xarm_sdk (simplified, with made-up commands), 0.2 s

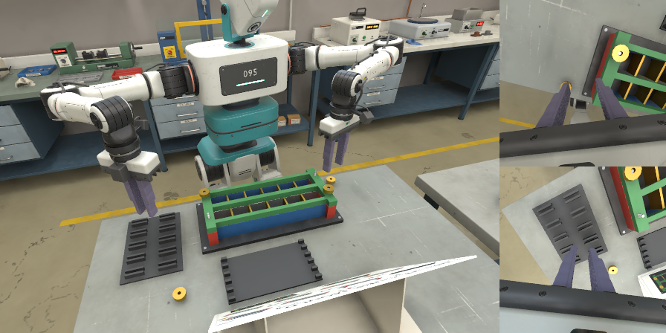R 408 -410 982, 1 0 -100, 68 73 1, 23. L 425 154 946, 1 -1 -100, 25 -97 1, 50. Base. Camera 976 -356 1464, -75 31 -59, 41 91 -4
right.set_servo_cartesian([408.3, -410.4, 982.2, 179.7, 0.4, 137.1])
right.set_gripper_position(155)
left.set_servo_cartesian([424.6, 154.1, 946.4, 179.4, -0.3, 14.2])
left.set_gripper_position(334)
base.move(0.0, 0.0, 0.0)

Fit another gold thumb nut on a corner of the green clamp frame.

right.set_servo_cartesian([408.3, -410.3, 982.2, 179.7, 0.5, 137.1])
left.set_servo_cartesian([394.2, 184.0, 923.8, 180.0, 0.2, 34.4])
base.move(0.0, -0.1, 0.0)
